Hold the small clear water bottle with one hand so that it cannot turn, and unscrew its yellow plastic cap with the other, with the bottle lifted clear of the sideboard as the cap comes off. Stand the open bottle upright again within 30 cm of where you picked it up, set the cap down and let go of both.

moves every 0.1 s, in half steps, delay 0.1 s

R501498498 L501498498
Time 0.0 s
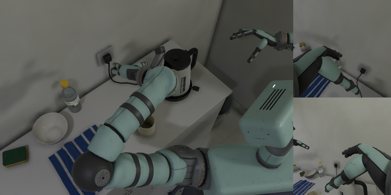C559 R581685411420547463444462574081t513490603i518589604m503590605e679724388 L485679390500563578600495504080t513510603i518411604m503411605e468656296

R500498498497498497500t500506501i500494501m500494500 L494502501500498500500
R498500500494496493500t500511501i500489501m500488500 L484510508500494498500
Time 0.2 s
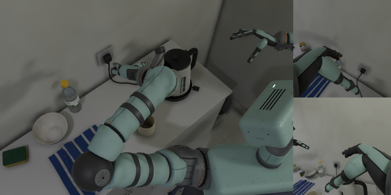C559 R581685411420547462443463574081t513490603i518589604m503589605e679724388 L485679390500563578600495505080t513510603i518411604m503411605e468656296

R498502507488494484500t500512501i500488501m500488500 L467526517497486495500
R495506512480490476500t500511500i500490500m500489500 L449542525494476493500
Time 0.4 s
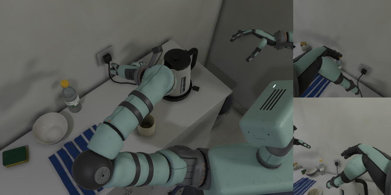C559 R581686412424550458439470574066t513500605i518578606m503579605e678720390 L481682392497564577599493510080t513510603i518411604m503411605e467656298

R493508512472488472500t500508500i500496500m500498500 L435554527490470492500
R496506507467490469500t500501500i500500499m500498500 L429562522487468491500
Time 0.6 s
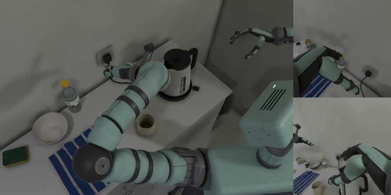C559 R580687413432552449433485573057t513505605i518574606m503575605e676715392 L473689395491567573597490522080t513510603i518411604m503411605e467655303

R498504500466494469500t500503500i500499500m500498500 L430566516486470493500
R499504496466496471500t501514499i500491500m500494499 L430568509487472497500
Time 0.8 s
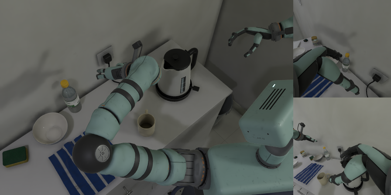C559 R580688414438553442431499572057t513505605i518574605m503575605e675712393 L467695397486571569595489531080t513510603i518411604m503411605e467655305

R500502492464496472500t500501500i500498500m500498500 L431568503490472500500
R503500489464498472500 L432570501493474504500
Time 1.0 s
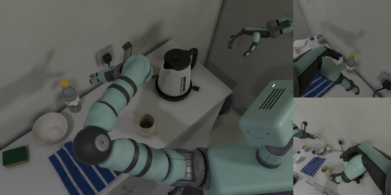C559 R580688413447549431431521569045t513513604i518569605m503571605e672705395 L457705398478575563589490544080t513510603i518411604m503411605e466655312

R507500486465504474500 L435574498497478511500e488518544
R508498484463508476500 L436576493500482516500
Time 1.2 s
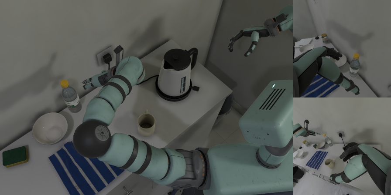C559 R580689412450546426433534566051t513508605i518571605m503572605e671703395 L451711398472575560586493550080t513510603i518411604m503411605e466656315

R509496479461510477500 L440576490503488520500
R511496477463512476500 L441578488507496521500
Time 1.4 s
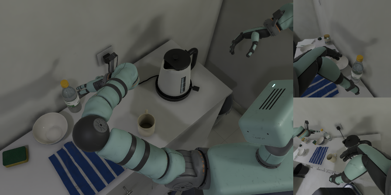C559 R581688409451537421441553561053t513507605i518572605m503572605e671699396 L442723398461572558583500556080t513510603i518411604m503411605e464660321

R513496476464514478500 L441580486510506516500e479536516
R513494476464516478500 L437578487510514508500e481530505
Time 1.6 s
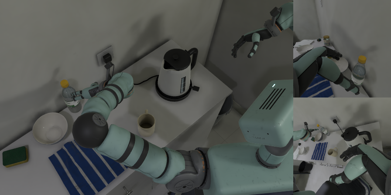C559 R582688407451532419448563557053t513507605i518572605m503572605e671698395 L436729397458568560583503555080t513510603i518411604m503411605e463661323

R513494478468516479500 L439572488509518502500e481530499
R514494480473516482500 L446560491508518498500e477536489
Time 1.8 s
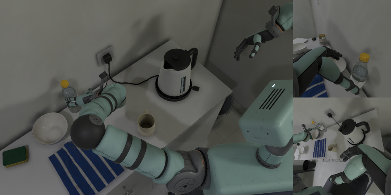C559 R584687404447524419459577549053t513507605i518572605m503572605e672697395 L427740396461565565587503549080t513510603i518411604m503411605e459667323

R512496483478514487500 L459544494505514497500e487522499
R508496490486510493500 L474526496504510499500e507496519
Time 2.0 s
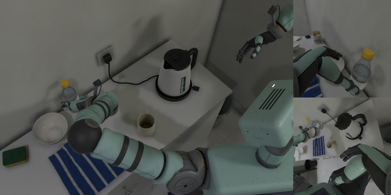C559 R584687403444521420465582545053t513507605i518572605m503572605e673697395 L423745396465564568589501545080t513510603i518411604m503411605e458669322

R507498494493506498500 L489512497502506500500e509492520
Le504498507
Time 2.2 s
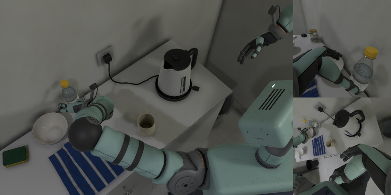C559 R585687402442518421468585543053t513507605i518572605m503572605e674697394 L421748396467564570591500542080t513510603i518411604m503411605e459669324

hold
L501496496
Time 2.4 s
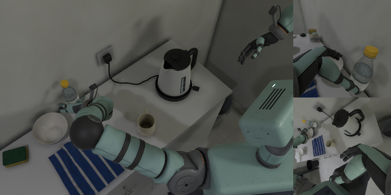C559 R585687402441518421469585542053t513507605i518572605m503572605e674697394 L421748396468564570591500542080t513510603i518411604m503411605e459668325

hold
hold
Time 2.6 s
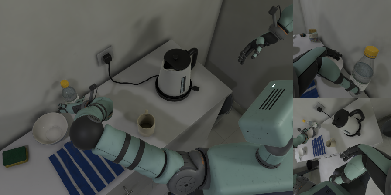C559 R585687402441518421469585543053t513507605i518572605m503572605e674697394 L421748396468564570591500542080t513510603i518411604m503411605e459669325

hold
R503496497 L503490495
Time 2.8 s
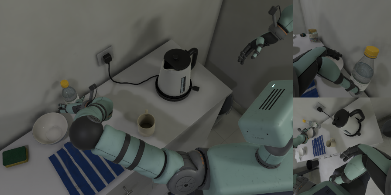C559 R585687402441518421469585543053t513507605i518572605m503572605e674697394 L421748396468564570591500542080t513510603i518411604m503411605e459669325

R505494495 L505488495
hold
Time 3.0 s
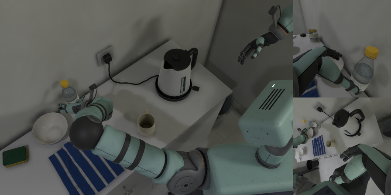C559 R585687402441518421469585543053t513507605i518572605m503572605e674697394 L421748395468564570591500542080t513510603i518411604m503411605e459668324

hold
hold
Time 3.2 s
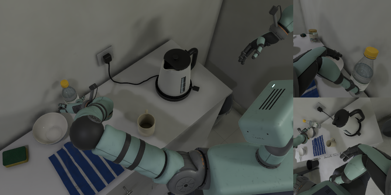C559 R585686402441518421469585543053t513507605i518572605m503572605e674697394 L421748395468564570591500542080t513510603i518411604m503411605e459668324

R502500500497502497500 L499502502t500498501i500502501m500503500
R504500499495504495500 L495508512t500495501i500505501m500505500
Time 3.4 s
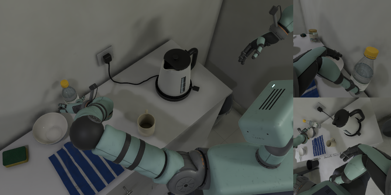C559 R585687402441518421469585542053t513507605i518572605m503572605e674697394 L421748395468564570591500542080t513510603i518411604m503411605e459668324

R506498492490508492500 L491516521t500496501m500505500
R507496488485514489500 L487526530t500496501i500502500m500501500
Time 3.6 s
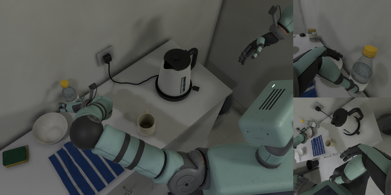C559 R585687402440517422472587541053t513507605i518572605m503572605e674697394 L420750398468564570591500542080t513507604i518415605m503414605e459670326

R509496487483518490500 L486532536t500490501i500504501m500502500
R512496489483518490500 L489532538t500497500i500502500m500501500
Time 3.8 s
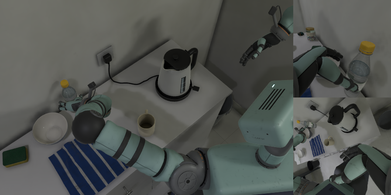C559 R586686400435514426480591535053t513507605i518572605m503572605e676696393 L417754403468564570591500542074t513503605i518417605m503415605e460673334

R510496489485516489500 L490528535t500494501i500504501m500503500
R506496490487514491500 L491524529t500504499i500499499m500501500
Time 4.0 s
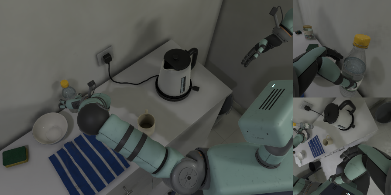C559 R587686400431513428485594532053t513507605i518572605m503572605e677696393 L416757406468564570591500542070t513500605i518419606m503416605e461674338

R504498493492510494500 L494516518
R504498493495506497500 L498508509
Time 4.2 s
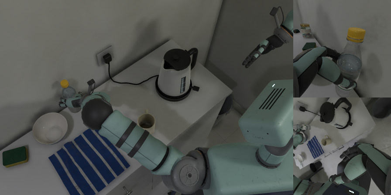C559 R587686399428512432489595528053t513507605i518572605m503572605e678696392 L415761409468564570591500542070t513501605i518419606m503417605e463677343

Li500499500
L500496500t500501500
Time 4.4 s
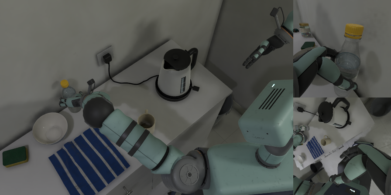C559 R587686399427512433491596527053t513507605i518572605m503572605e679696392 L415761410468564570591500542074t513504604i518417605m503417605e464678345

R501498498500500500500
hold
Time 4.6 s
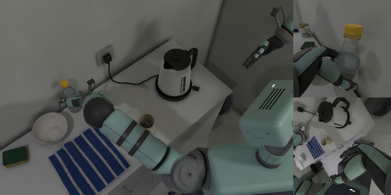C559 R587686399427512433491596527053t513507605i518572605m503572605e679696392 L415761411468564570591500542074t513504604i518417605m503417605e464678345

hold
L501498498
L501500498
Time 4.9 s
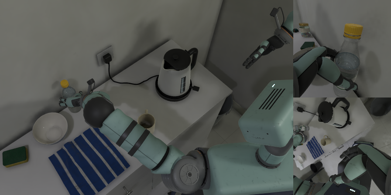C559 R587686399427512433491596527053t513507605i518572605m503572605e678696392 L415762411468564570591500542074t513504604i518417605m503417605e464678345

L500502498
L498504500e509508518
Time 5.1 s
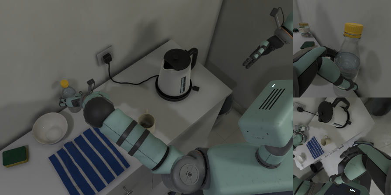C559 R587686399427512433491596527053t513507605i518572605m503572605e678696392 L415762411468564570591500542074t513504604i518417605m503417605e464679345

L498502500502500500500e512506522
L500500500e509500512
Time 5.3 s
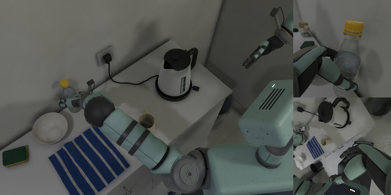C559 R587686399427512433491596527053t513507605i518572605m503572605e678696392 L414763411468564570591500542074t513504604i518417605m503417605e465679347

Le507502511
hold
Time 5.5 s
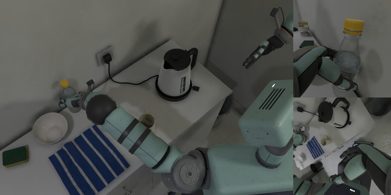C559 R587686399427512433491596527053t513507605i518572605m503572605e679696392 L414764411468563571591499542074t513504604i518417605m503417605e466679348

hold
R503496497498504499500 Lt500497500i500503500m500503500
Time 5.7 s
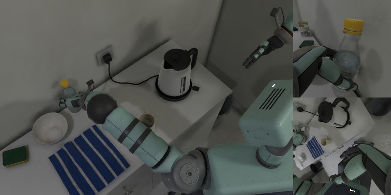C559 R587686399427512433491596527053t513507605i518572605m503572605e679696392 L414764411468563571591499542074t513504604i518417605m503417605e466679348

R505496495493510498500 L501496498t500495500i500505500m500505500
R506498492490516494500 Lt500495500i500505500m500505500
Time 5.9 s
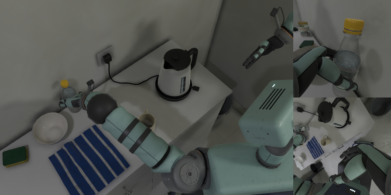C559 R587686399425511434492596526053t513507605i518572605m503572605e679696391 L414764411468563570591499542071t513503604i518419605m504419605e466679348

R506498492487520491500 Lt500495500i500505500m500505500
R504498493485522489500 Lt500495500i500505500m500505500
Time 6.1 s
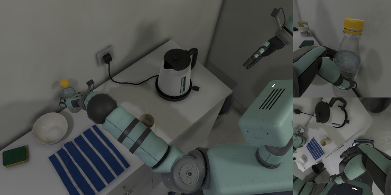C559 R587686398421511439497598522053t513507605i518572605m503572605e681696390 L414764411468563570591499542064t513499604i518422605m504422605e466679348

R504500493485524489500e507506496 Lt500495500i500501500m500505500
R503502495485526489500 Lt500498500i500499500m500505500
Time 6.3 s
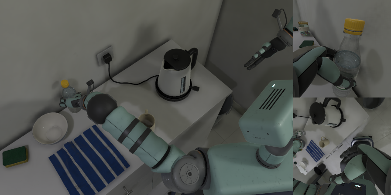C559 R587686398418511444501598517053t513507605i518572605m503572605e681696390 L414764411468563570591499542060t513497604i518424605m504424605e466679348

R501504496485526489500 Lt500494500i500505500m500501500
R501502496487524491500 Lt500484499i500512500m500505499
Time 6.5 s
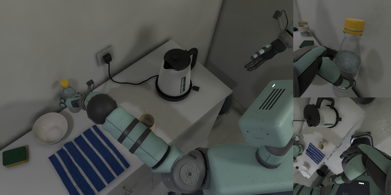C559 R587687398412511454508599509053t513507605i518572605m503572605e682696389 L414764411468563570591500542059t513496604i518423605m504425605e466679348

R501502496490520494500 Lt501474497i500517499m500508499
R501502498493514496500 Lt501473497i499518499m500509499
